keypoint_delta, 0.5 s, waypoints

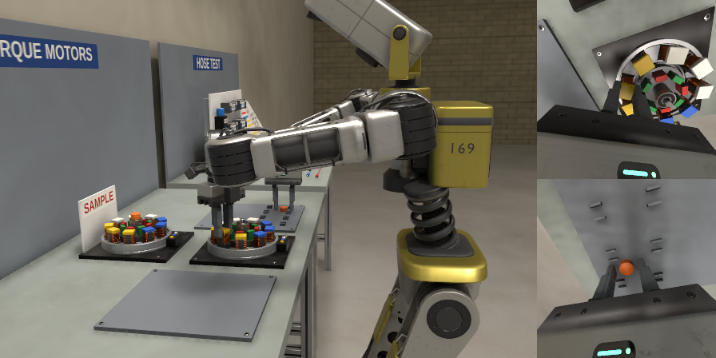R 41 405 1503, 0 100 0, -99 0 17, 37. L -114 360 1122, 0 100 0, 65 0 76, 22. Base. Camera 422, 0 21 98, 100 2 0

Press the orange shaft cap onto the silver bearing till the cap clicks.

R500502500464500506536500494 L500510500486500483514500517 B500500501
